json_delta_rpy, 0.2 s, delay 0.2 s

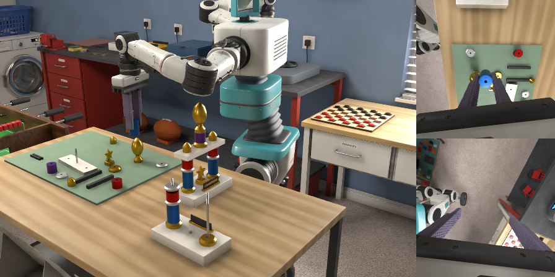R 138 -507 1093, 0 0 -100, 0 -100 0, 128. L 284 454 1026, 1 0 -100, 11 99 0, 30. Base. Camera -508 1646 1506, 38 -85 -35, -92 -40 -1

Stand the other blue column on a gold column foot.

{"left": {"position": {"x": -27.7, "y": 37.7, "z": 4.1}, "rotation": {"roll": 0.0, "pitch": 0.0, "yaw": -3.0}, "grip": 0.16}}
